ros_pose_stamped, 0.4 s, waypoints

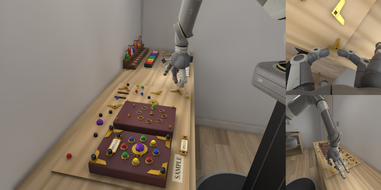R 289 -410 61, 0 1 -100, -4 -100 -1, 23, tips 0 -24 158, 30 125 157, 0 22 160, -30 125 157. Base. Camera 707 467 502, -22 -85 -47, -97 24 3
pose: {position: {x: 0.2894, y: -0.4095, z: 0.0611}, orientation: {x: -1.000, y: 0.021, z: 0.000, w: 0.004}}
gripper: {position: 0.0229}
thumb: {thumb_x: 0.0000, thumb_y: -0.0240, thumb_z: 0.1577}
index: {index_x: 0.0303, index_y: 0.1245, index_z: 0.1566}
middle: {middle_x: 0.0000, middle_y: 0.0222, middle_z: 0.1601}
ring: {ring_x: -0.0303, ring_y: 0.1245, ring_z: 0.1567}
base: {forward: 0.0000, left: 0.0000, turn_left: 0.000}

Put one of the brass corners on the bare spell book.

pose: {position: {x: 0.2740, y: -0.4246, z: 0.0443}, orientation: {x: -0.999, y: 0.033, z: 0.000, w: 0.004}}
thumb: {thumb_x: 0.0000, thumb_y: -0.0239, thumb_z: 0.1578}
index: {index_x: 0.0303, index_y: 0.1237, index_z: 0.1574}
middle: {middle_x: 0.0000, middle_y: 0.0218, middle_z: 0.1604}
ring: {ring_x: -0.0303, ring_y: 0.1240, ring_z: 0.1573}
base: {forward: 0.0003, left: 0.0000, turn_left: 0.001}
